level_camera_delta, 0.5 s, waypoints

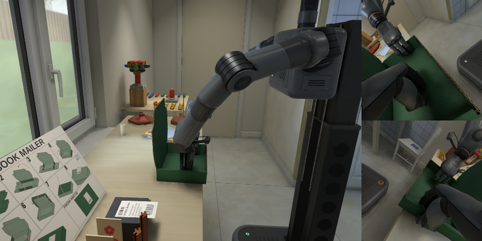R 79 513 1187, 2 100 7, -13 7 -99, 19, tips 17 33 122, 25 68 124, 6 70 125, -15 69 121. L 42 520 975, -2 98 -19, -6 -19 -98, 20, tips 17 -28 124, 25 -65 125, 6 -65 124, -14 -65 121. Base. Camera 1242, 0 29 96, 100 -1 0

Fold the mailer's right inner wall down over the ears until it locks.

R499502503485501502483t502519494i499485495m500490497r500495499 L503513496498501500510t500500500i502482503m500500500r500500499 B500500500
